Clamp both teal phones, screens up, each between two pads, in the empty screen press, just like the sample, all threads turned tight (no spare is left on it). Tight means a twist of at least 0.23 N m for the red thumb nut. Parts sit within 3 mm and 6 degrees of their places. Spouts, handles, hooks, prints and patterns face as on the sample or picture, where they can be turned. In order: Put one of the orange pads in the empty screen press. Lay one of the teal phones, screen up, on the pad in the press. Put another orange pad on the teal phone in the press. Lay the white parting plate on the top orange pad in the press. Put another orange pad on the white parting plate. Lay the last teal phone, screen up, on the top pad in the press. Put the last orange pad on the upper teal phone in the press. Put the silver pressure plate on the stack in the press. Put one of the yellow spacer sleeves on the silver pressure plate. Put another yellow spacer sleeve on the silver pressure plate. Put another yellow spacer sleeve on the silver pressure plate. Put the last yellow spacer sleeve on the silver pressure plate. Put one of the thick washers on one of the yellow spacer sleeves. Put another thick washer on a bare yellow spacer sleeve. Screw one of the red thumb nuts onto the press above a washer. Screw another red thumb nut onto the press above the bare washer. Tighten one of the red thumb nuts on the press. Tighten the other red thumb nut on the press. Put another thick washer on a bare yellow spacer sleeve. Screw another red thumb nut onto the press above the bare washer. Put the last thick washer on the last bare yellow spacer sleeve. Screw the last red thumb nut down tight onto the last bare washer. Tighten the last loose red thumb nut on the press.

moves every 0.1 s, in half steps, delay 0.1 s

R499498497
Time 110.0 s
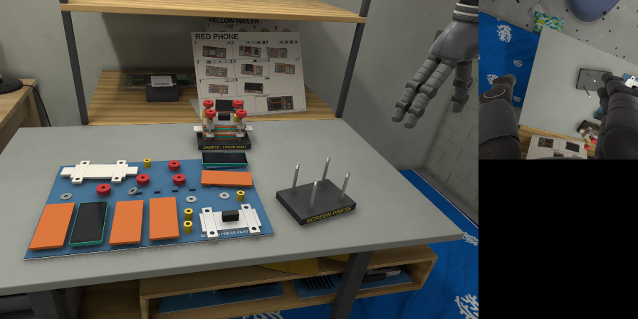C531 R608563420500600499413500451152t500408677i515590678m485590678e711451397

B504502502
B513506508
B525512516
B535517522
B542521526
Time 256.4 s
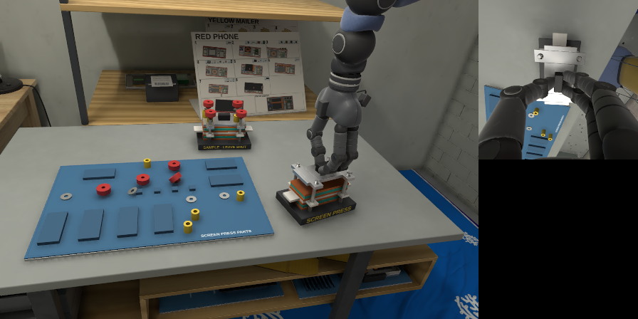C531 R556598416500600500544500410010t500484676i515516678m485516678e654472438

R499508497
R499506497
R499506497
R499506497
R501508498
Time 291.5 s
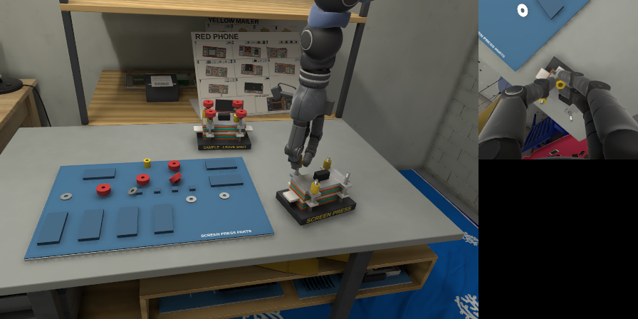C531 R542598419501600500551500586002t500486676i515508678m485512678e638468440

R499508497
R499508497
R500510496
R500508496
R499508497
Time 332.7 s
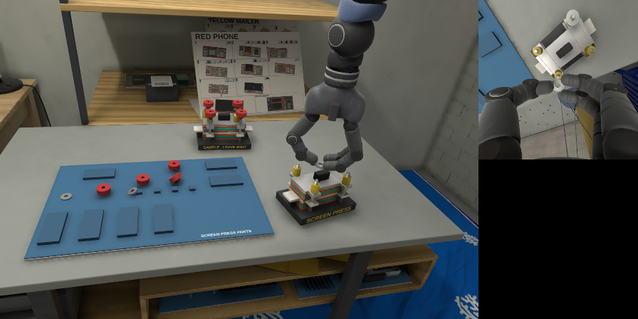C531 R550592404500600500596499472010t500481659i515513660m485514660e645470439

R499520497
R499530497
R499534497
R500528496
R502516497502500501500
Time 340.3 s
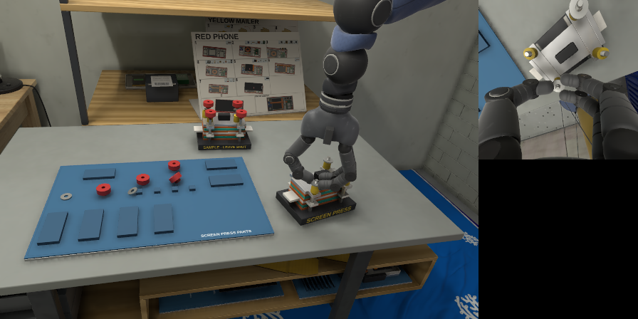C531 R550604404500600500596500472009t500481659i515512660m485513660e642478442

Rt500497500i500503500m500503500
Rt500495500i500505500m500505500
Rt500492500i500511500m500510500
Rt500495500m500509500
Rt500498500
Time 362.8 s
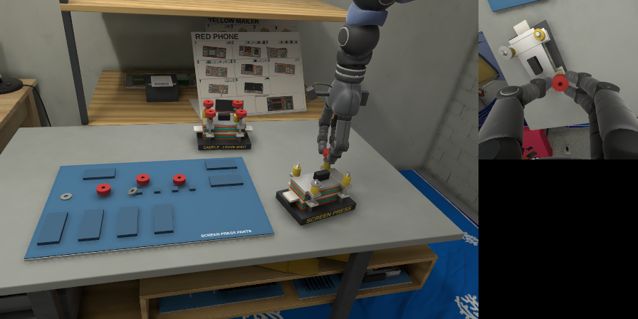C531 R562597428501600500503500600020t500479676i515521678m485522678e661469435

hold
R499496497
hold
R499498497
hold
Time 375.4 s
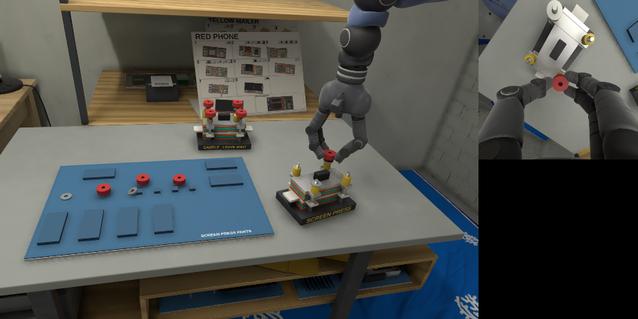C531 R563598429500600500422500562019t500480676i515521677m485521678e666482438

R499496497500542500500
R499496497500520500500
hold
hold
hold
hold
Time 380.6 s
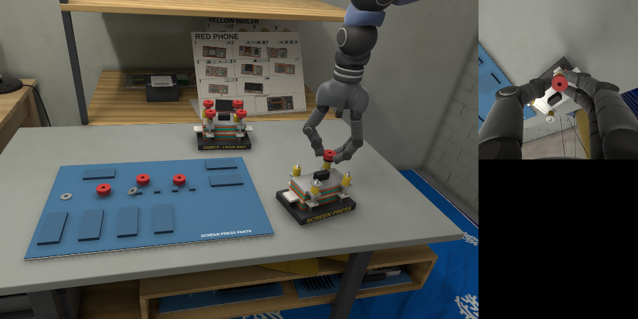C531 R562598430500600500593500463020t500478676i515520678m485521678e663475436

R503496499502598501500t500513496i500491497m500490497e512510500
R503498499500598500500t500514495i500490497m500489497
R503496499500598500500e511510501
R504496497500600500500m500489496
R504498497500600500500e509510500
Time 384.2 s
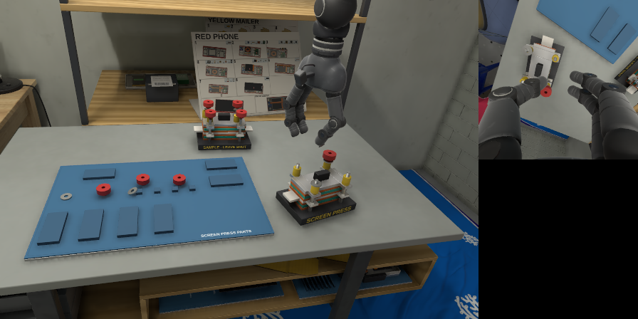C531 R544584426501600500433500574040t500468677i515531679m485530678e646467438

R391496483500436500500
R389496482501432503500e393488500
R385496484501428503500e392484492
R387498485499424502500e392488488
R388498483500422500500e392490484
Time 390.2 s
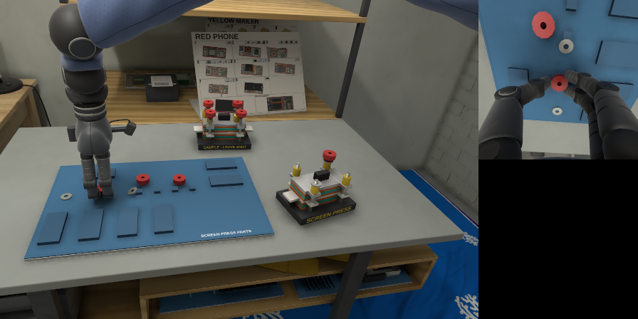C531 R430621413500600500524500403021t500477676i515521678m485521678e529483411

R499458497
R500434496500498500500
R500410496
R505394496500494500500e515436485
R518386496500476500500e526418482
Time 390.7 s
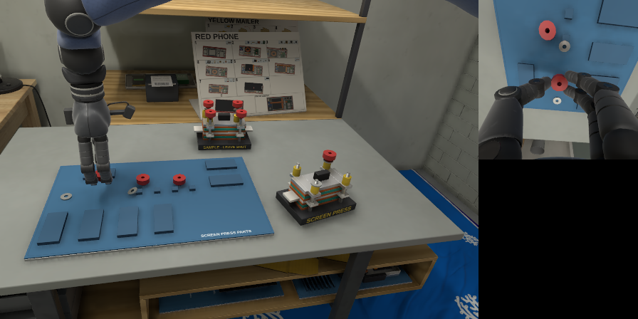C531 R430608413500600500525500403021t500477676i515521678m485521678e532475410

R535390494500456500500
R564410492501442498500
R589436492499436497500
R605464492499430497500
R613484490498426499500e588458531
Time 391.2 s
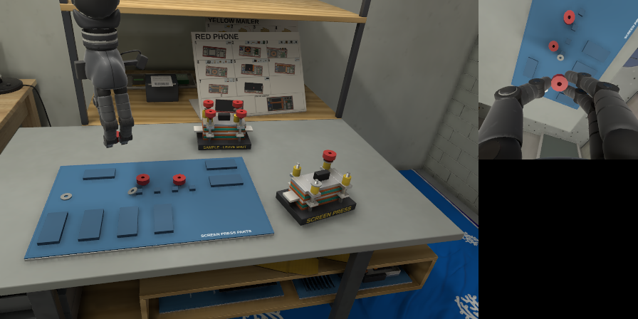C531 R443584412500600501560501420021t500477676i515521678m485521678e546452409

R614496488498422499500e589474538
R616500489499420497500e592488544
R614498488501416498500e591492542
R614500488499414497500e595500544
R614496488499414497500e596500537
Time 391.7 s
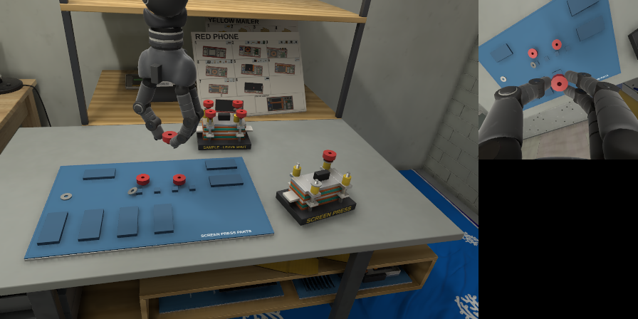C531 R473582409499600501598501479021t500477676i515521678m485521678e572443418

R616498489499414497500e595498530
R616498489501412498500e600510535
R614498488501414498500e599508528
R614498488499416497500e597496515
R614498488499420497500e596494508
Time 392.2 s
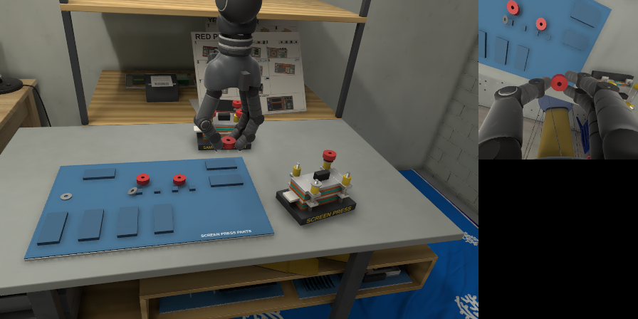C531 R504582407499600501583501555021t500477676i515521678m485521678e599443426

R614500488499424497500e609526526
R613506490499428497500e618564543
R610508492499436497500e614560534
R603510491501444498500e605554522
R586508489502456497500e588554519
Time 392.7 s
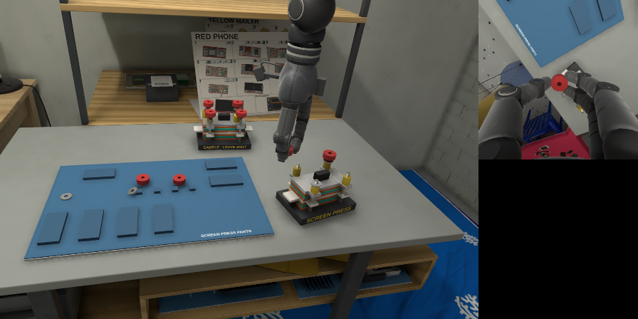C531 R534583405499600500531501595021t500477676i515521678m485521678e628450432

R567508491502468497500
R542506494499480497500
R524502495499488497500
R511500497
R505498498
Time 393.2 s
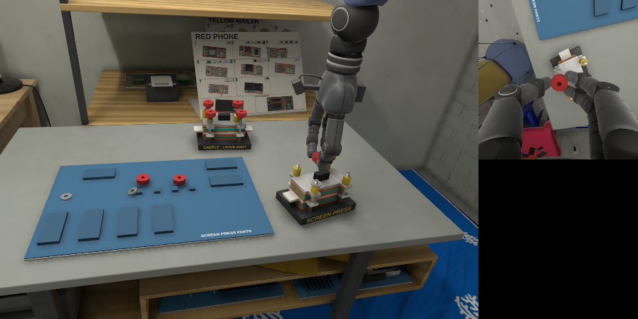C531 R549585403500600500504500600021t500477676i515521678m485521678e644458434

hold
hold
R499498497
hold
hold
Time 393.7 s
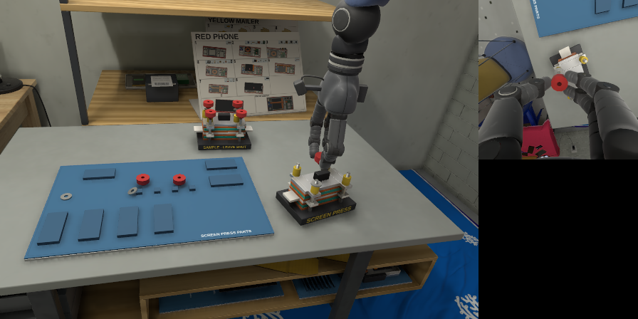C531 R550585403500600500503500600021t500477676i515521678m485521678e645458434

R499510497
R499524497
R499536497
R497538496
R498530495
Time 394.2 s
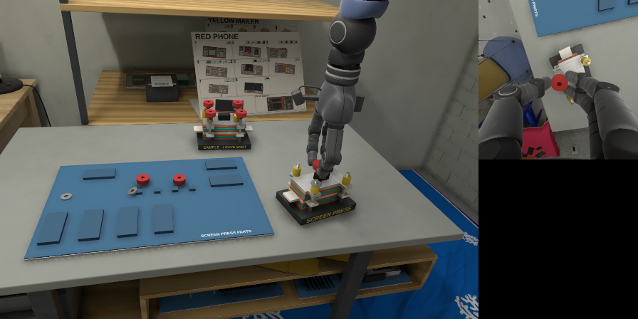C531 R550591403501600500503500600021t500477676i515521678m485521678e643461436

R500518496e502512505
R499508497
hold
hold
hold
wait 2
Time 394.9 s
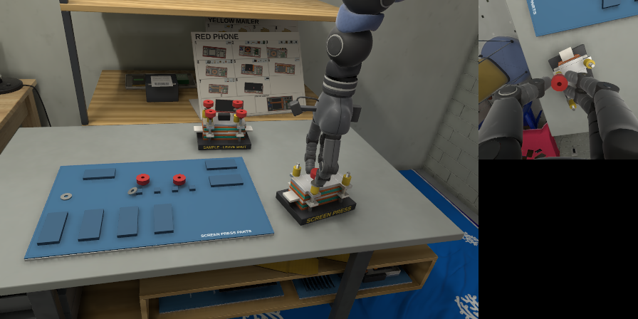C531 R550596403500600500503500600021t500477676i515521678m485521678e641463437

hold
R499500497
R499504497
R501506498
R501508498
R499508497
R499506497
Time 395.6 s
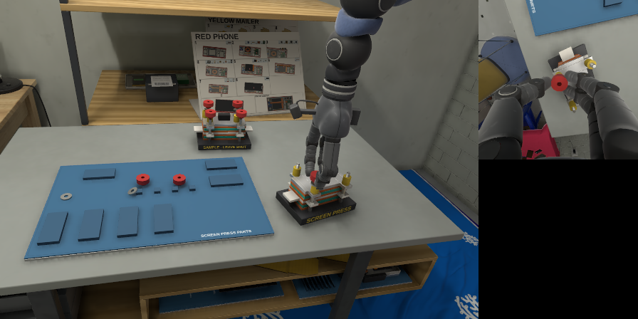C531 R550597403501600500503500600021t500477676i515521678m485520678e641464438

R499498497
hold
hold
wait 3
R499498497500514500500
R499498497500534500500
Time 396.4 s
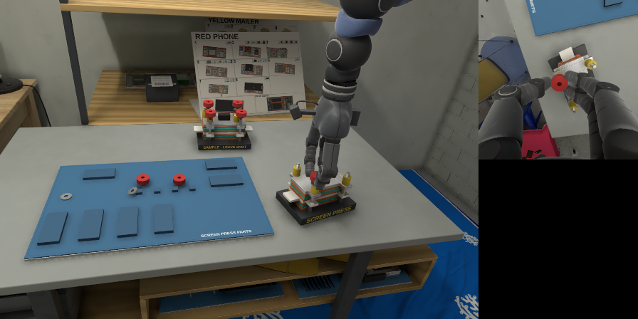C531 R550597403501600500504500600021t500477676i515521678m485520678e640465438

R499498497502562501500
R497498498502584501500e507508504
R497498498499596502500
R497498498499598502500e506506501
R498498499500600500500
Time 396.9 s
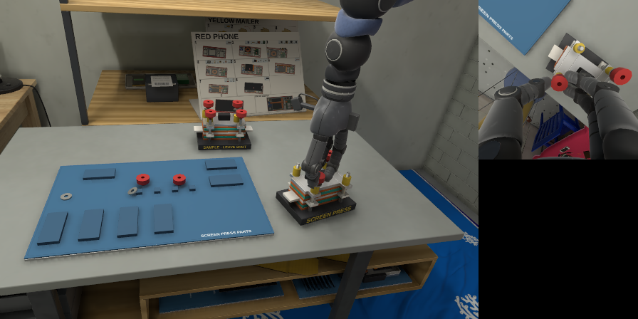C531 R550597403500600500565500576021t500477676i515520678m485520678e641466438

R498498499500598500500
R497498501500598500500e508510502
R497498501502600501500
R497498501502600501500e503506502
R499498502500600500500
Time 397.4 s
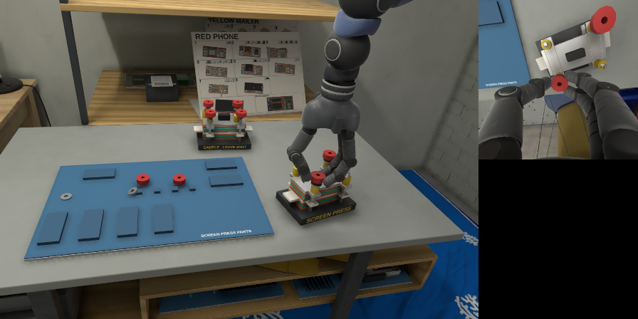C531 R549598403500600500600500496021t500477676i515521678m485521678e641467439

R499498502500598500500e508510502
R502498501500598500500
R502498501502598501500e511508501
R502498501500600500500
R502498501500598500500e508508502
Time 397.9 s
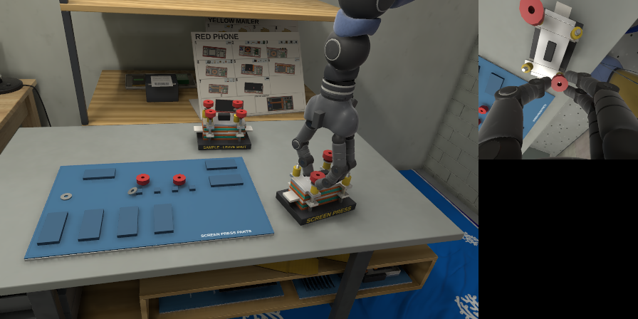C531 R550598404500600500559500419021t500477676i515521678m485521678e642469439

R503498499500598500500
R503498499502598501500e509508500
R503500499502598501500
R504498497500600500500e509508500
R504498497500600500500
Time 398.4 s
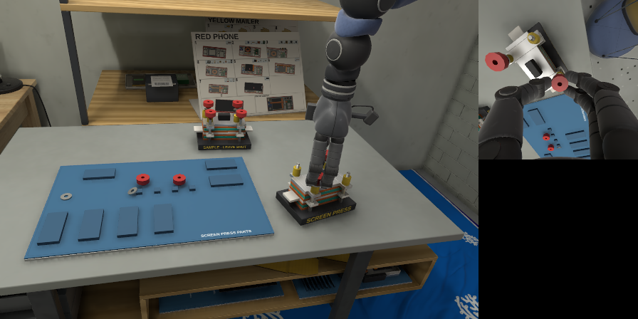C531 R550598404500600500474500403021t500477676i515521678m485521678e643470440

R504500497500598500500e508508502
R502498497500598500500
R502498497500598500500e508508502
R502498497500600500500
R503498495500598500500e506508501
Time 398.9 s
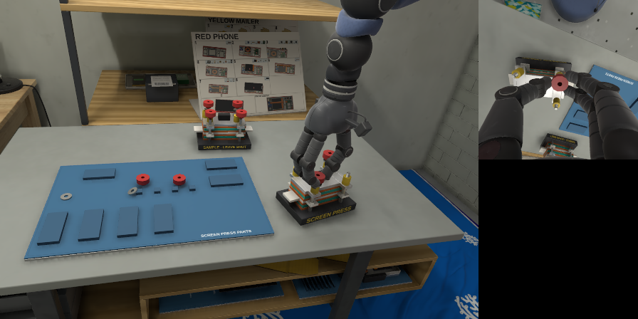C531 R551598404500600500408500460021t500478676i515521678m485521678e644472440

R500500496500598500500
R500498496500598500500e502508501
R500498496500598500500
R500500496500588500500e504506500
R500498496500566500500
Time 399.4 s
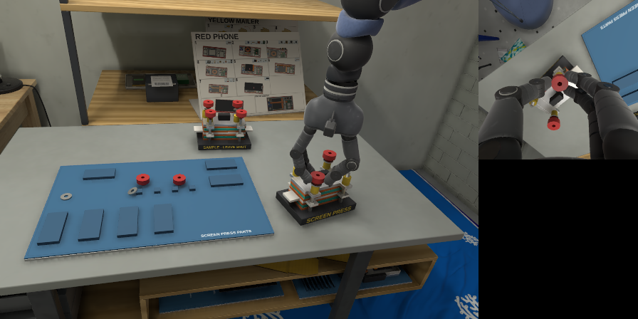C531 R551598403500600500411500546021t500477676i515521678m485521678e644473441

R500498496500540500500
R499498497500516500500
R499498497500504500500
hold
hold
Rt500506498i500495498m500494498
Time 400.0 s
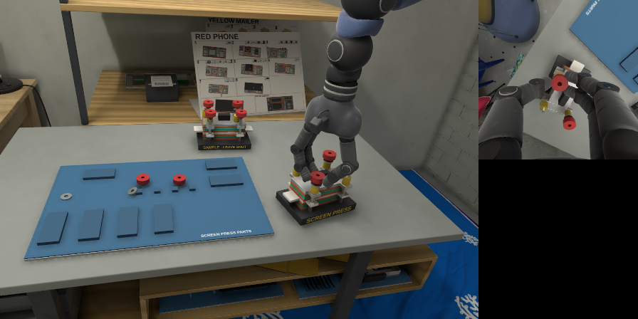C531 R551598403500600500425500567021t500477676i515521678m485521678e644473441

R499496497500498500500t500501500i500499500m500499500
Rt500499500i500501500m500501500
R499496497500494500500t500498500i500503500m500503500
R501496498502482501500t500497500i500504500m500504500
R501496498502466501500t500495500i500506500m500506500
R501496498501440498500i500504500e503496499
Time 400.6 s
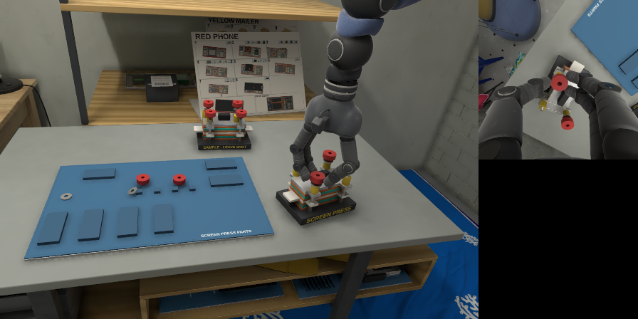C531 R551597403500600500421500562027t500474677i515524678m485524678e644473440

R501498498501416498500
R498498499501406498500m500501500e504496500
R500498500500404500500
R500496500500404500500e508498498
R500498500500404500500
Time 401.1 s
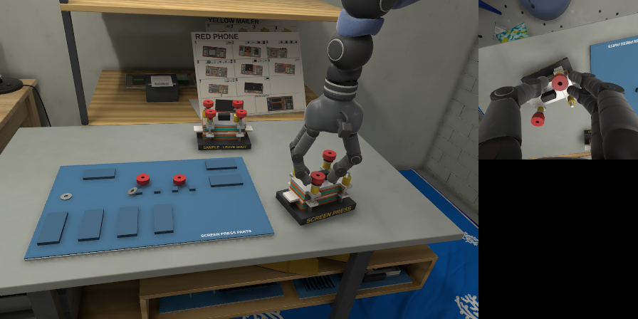C531 R551597404500600500400500495035t500470677i515528678m485528678e644472440

R498496499501404498500e503498499
R498498499501404498500
R498496499501402498500e503498499
R498498499500402500500
R497498498500404500500e503496499
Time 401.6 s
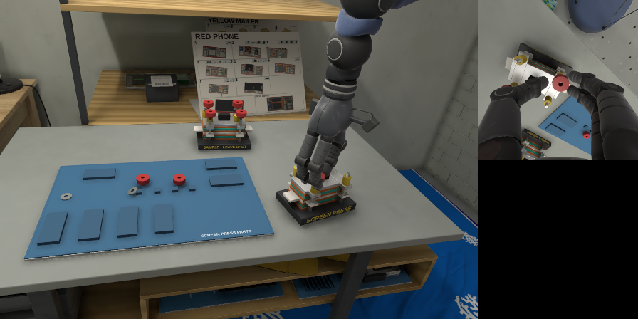C531 R551597404501600500440500420035t500470677i515528678m485528678e644471440

R497498498500404500500
R497496498502402501500e499498497
R497498496502402501500
R497498496500402500500e501498498
R497498496501402498500
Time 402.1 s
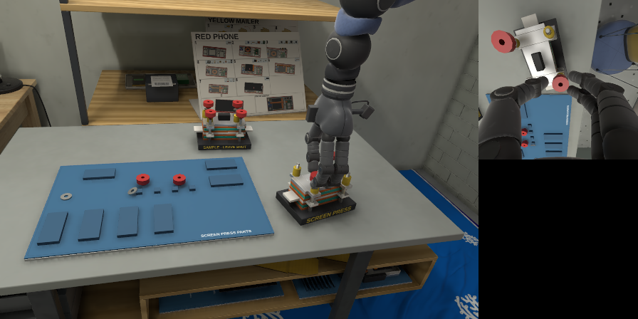C531 R550597405500600500524500403035t500470677i515528678m485528678e643470439

R497496496501400498500e498496499
R497496496500398500500
R497498496500398500500e505496498
R498498495500400500500
R498496495502398501500
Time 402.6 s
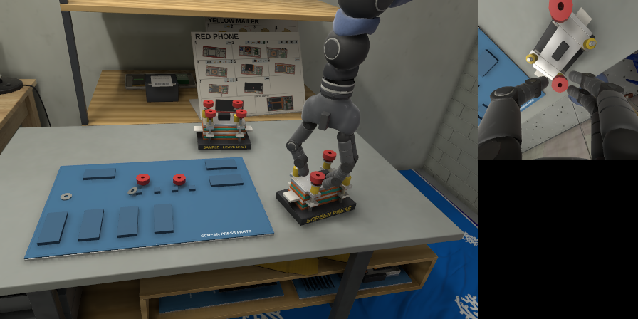C531 R550597404500600500591500459035t500470677i515528678m485528678e642468439

R498498495500398500500e503498499
R500498496501400498500
R498496495501400498500
R501498494500400500500e508498498
R503498495500398500500
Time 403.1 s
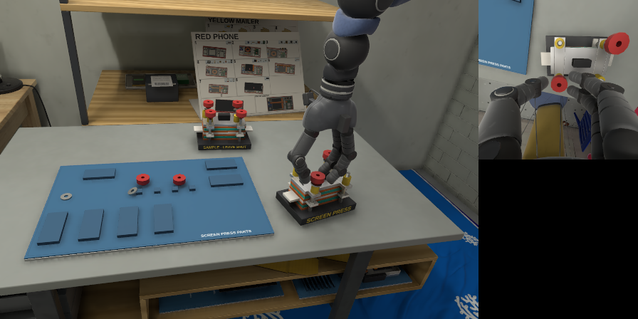C531 R549597404501600500588499548035t500470677i515528678m485528678e640467439

R503496495500400500500
R500496496500402500500e507500499
R500498496500402500500
R500498496500420500500
R502498497500444500500e510500499
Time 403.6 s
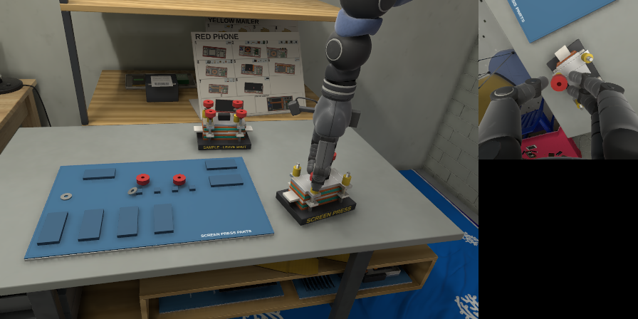C531 R550597403500600500516500599035t500470677i515528678m485528678e641465438

R501496498500468500500
hold
hold
hold
Rt500505500i500494500m500494500
hold
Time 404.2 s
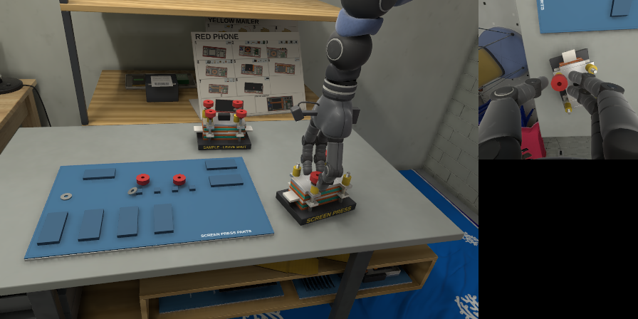C531 R550597403500600500489500599035t500470677i515528678m485528678e641464438

R499498497500502500500t500505500i500494500m500494500
Rt500505500i500494500m500494500
R499498497502504501500t500501500i500494500m500494500
R499498497503506499500t500503499i500497499m500497499
R499498497500516500500t500509497i500494497m500494497
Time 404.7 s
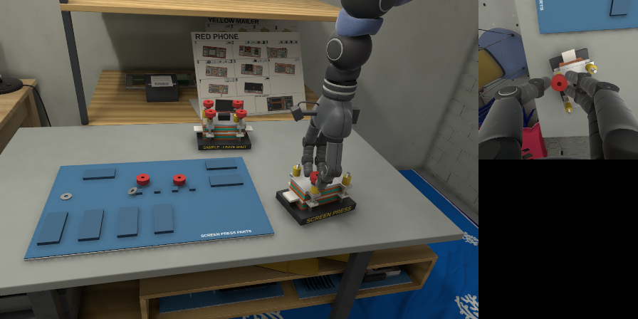C531 R550597403500600500491500600023t500475677i515521679m485521679e641464438

R499498497500532500500t500515495i500491496m500490496
R499498497500560500500t500515494i500490496m500489496
R497498498500584500500t500516494i500489496m500488496e503506502
R497498498500596500500
R498496499500598500500t500515495e505508503
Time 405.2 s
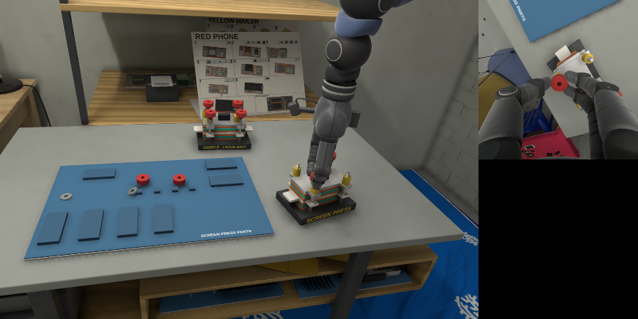C531 R550598403500600500532500595021t500477676i515520678m485521678e641465438

R497498501500598500500
R497498501502598501500e507510504
R497498501502598501500
R499498502502598501500e508508502
R499498502500598500500
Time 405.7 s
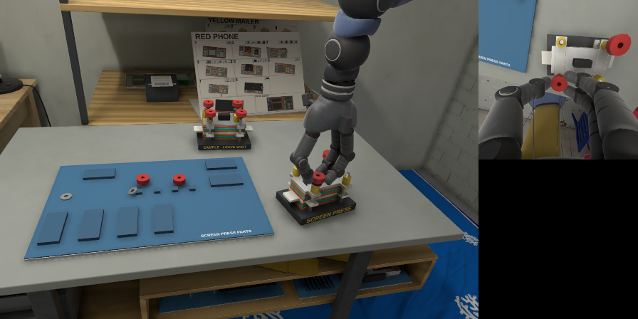C531 R549598403500600500594500535021t500477676i515520678m485521678e641467439

R499498502500598500500e510510503
R501498503500600500500e511508501
R501498503502600501500
R501498503502598501500e511508501
R502498501502598501500
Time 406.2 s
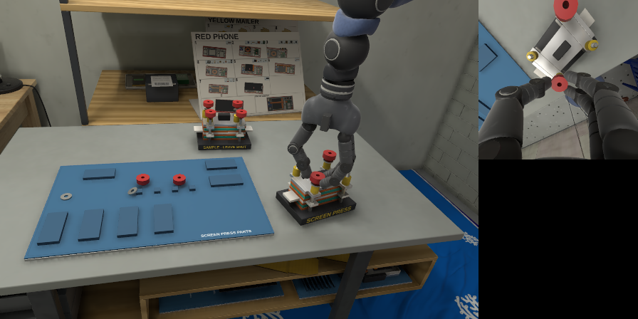C531 R550598404500600500586500449020t500478676i515520678m485521678e642469439

R502498501500598500500e511508501
R502498501500600500500
R502498501502598501500e511508501
R503498499502598501500t500513495m500485495
R503498499500598500500e511508501
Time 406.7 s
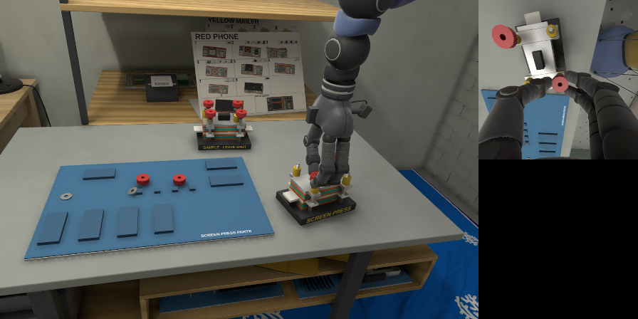C531 R550598404500600500514500401020t500479676i515520678m485522678e643470439

R503498499500600500500
R504498497500598500500e506510501
R504498497502598501500
R502498497502598501500e506506501
R502498497500598500500
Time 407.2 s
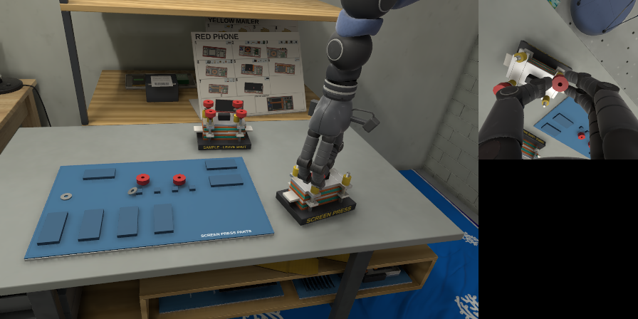C531 R551598404500600500431500427020t500479676i515520678m485522678e644472440

R502498497500598500500e504506500
R502498497500598500500
R500498496500600500500e503506502
R499498497500598500500
R499498497500588500500e502504501
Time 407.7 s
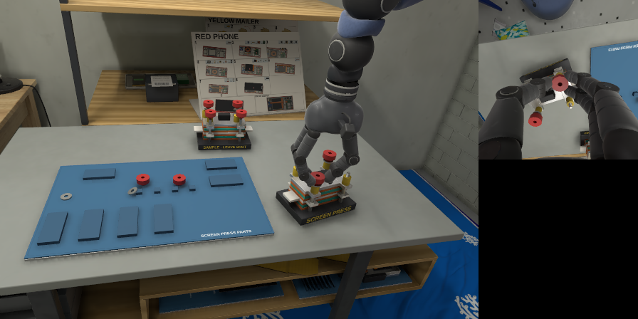C531 R551598403500600500400500508020t500479676i515520678m485522678e644473440

R499498497500564500500
R501498498500540500500
R501498498500518500500
hold
hold
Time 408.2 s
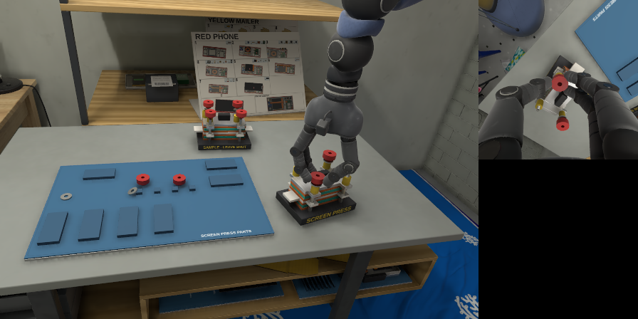C531 R551598403500600500417500556020t500478676i515520678m485521678e644473441

R499498497500500500500
hold
hold
hold
R499498497500500500500
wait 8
R501496498t500508497i500494498m500492497
R501496498501496498500t500501500i500499500m500499500
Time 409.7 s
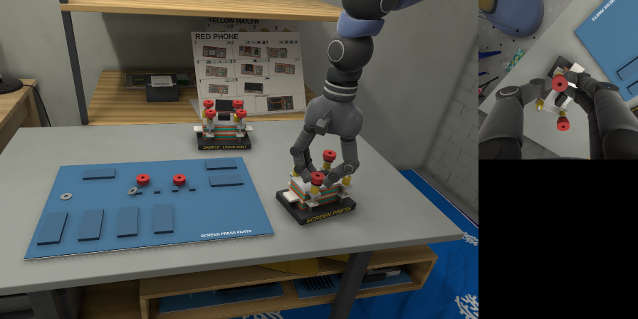C531 R550598403500600500417500556020t500478676i515520678m485521678e644473441

Rt500499500i500501500m500501500
R501496498500494500500t500498500i500502500m500502500
R501498498500482500500t500497500i500503500m500503500
R501498498500466500500t500495500i500506500m500506500
R501498498501440498500t500495500i500506500e504500500
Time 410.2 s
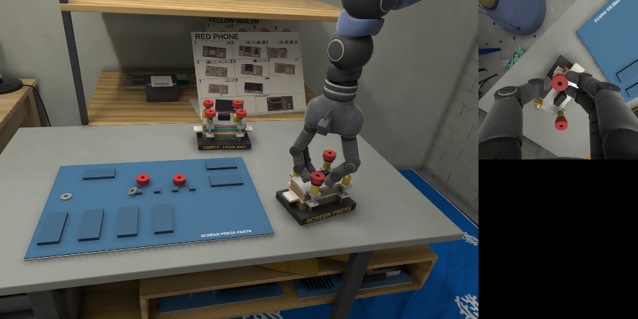C531 R551598403500600500414500550026t500475677i515523678m485524679e644473441

R500498500501416498500
R500496500500404500500i500502500m500501500e508500498
R500496500500402500500
R500498500500402500500e505498498
R498498499500402500500
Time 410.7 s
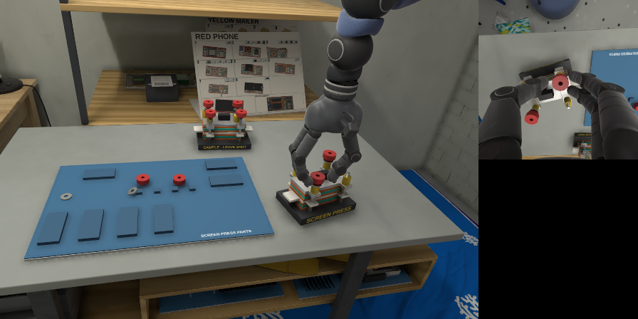C531 R551597404500600500402500480036t500470677i515529678m485529679e644472440

R497496501500402500500e504498497
R498496499503402499500
R498498499503404499500e498498499
R497498498500402500500
R497496498500402500500e505500498
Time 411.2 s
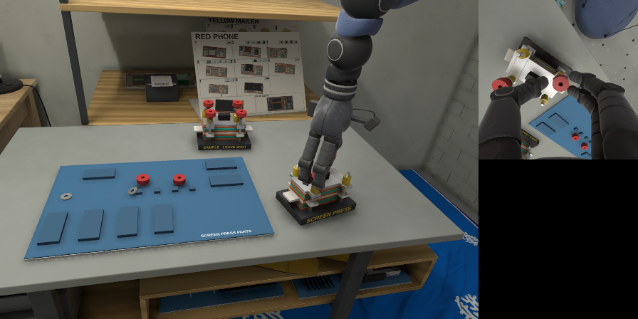C531 R551598404500600500453500412036t500470677i515529678m485529679e643471440

R498498499500402500500
R497498498501402498500e502496501
R497498496501404498500
R496496495500404500500e501496498
R498498495500402500500
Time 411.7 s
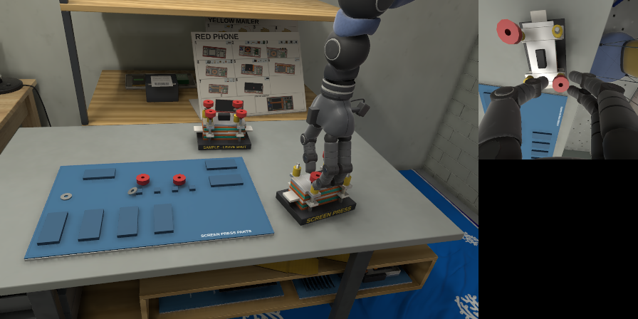C531 R550598405500600500539500408036t500470677i515529678m485529679e642470440

R497498496502402501500e501500498
R498498495502402501500
R498496495500402500500e502496497
R498496495501404498500
R498496495501402498500e500498500
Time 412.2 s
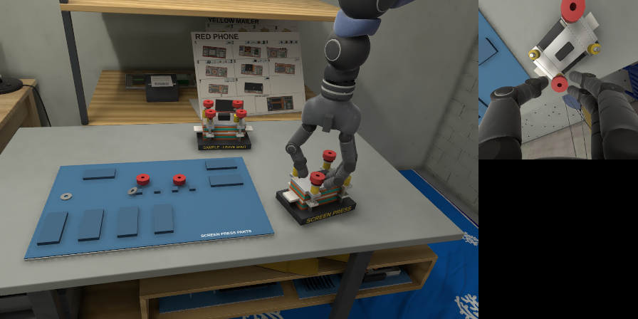C531 R550598404500600500596500472036t500470677i515529678m485529679e642468439

R498498495500402500500e503502499
R500498496500402500500
R500498496500404500500e505498498
R501498494500402500500
R501496494500402500500e506496497
